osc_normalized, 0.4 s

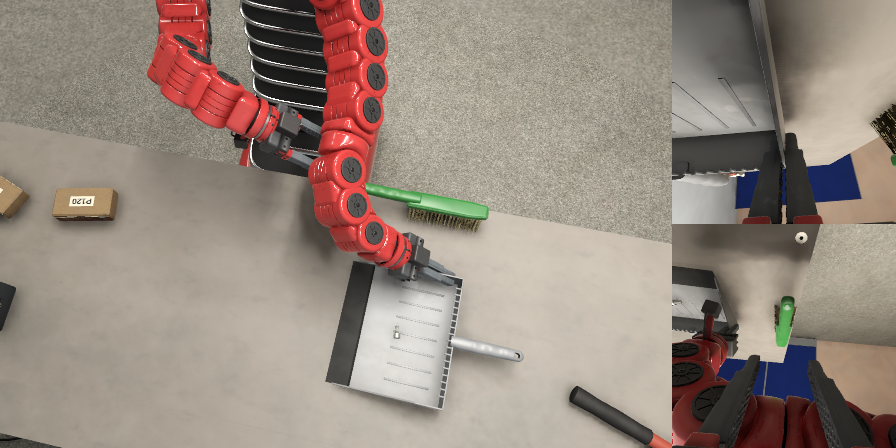R 430 191 946, 0 82 -58, -100 0 0, 51. L 571 443 806, 2 77 -64, -100 3 1, 3. Camera 857 295 1796, -33 -8 -94, -20 98 -2

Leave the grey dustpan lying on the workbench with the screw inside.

[0.000, 0.000, 0.000, 0.000, 0.000, 0.000, -0.27, -0.003, 0.009, -0.004, 0.000, 0.000, 0.000, 1.00]
